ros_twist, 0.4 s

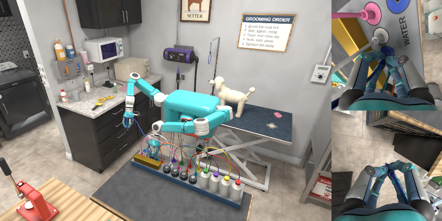R 328 -417 1049, 37 8 -93, 77 -58 26, 4, tips 0 -5 122, 15 0 122, 0 12 122, -5 0 122. L 459 -106 988, 30 -7 -95, -87 -42 -24, 4, tips 0 4 121, 14 0 121, 0 -13 121, -5 0 121. Base. Camera 1343 479 1923, -77 -42 -48, -47 88 -1

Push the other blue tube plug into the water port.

right_twist: {linear: {x: 0.000, y: 0.000, z: 0.000}, angular: {x: 0.00, y: 0.00, z: 0.00}}
right_gripper: {position: 0.000}
right_thumb: {thumb_x: 0.000, thumb_y: 0.000, thumb_z: 0.000}
right_index: {index_x: 0.000, index_y: 0.000, index_z: 0.000}
right_middle: {middle_x: 0.000, middle_y: 0.000, middle_z: 0.000}
right_ring: {ring_x: 0.000, ring_y: 0.000, ring_z: 0.000}
left_twist: {linear: {x: 0.001, y: 0.002, z: -0.016}, angular: {x: 0.00, y: 0.00, z: 0.00}}
left_gripper: {position: 0.000}
left_thumb: {thumb_x: 0.000, thumb_y: 0.000, thumb_z: 0.000}
left_index: {index_x: 0.000, index_y: 0.000, index_z: 0.000}
left_middle: {middle_x: 0.000, middle_y: 0.000, middle_z: 0.000}
left_ring: {ring_x: 0.000, ring_y: 0.000, ring_z: 0.000}
cmd_vel: {linear: {x: 0.000, y: 0.000}, angular: {z: 0.002}}
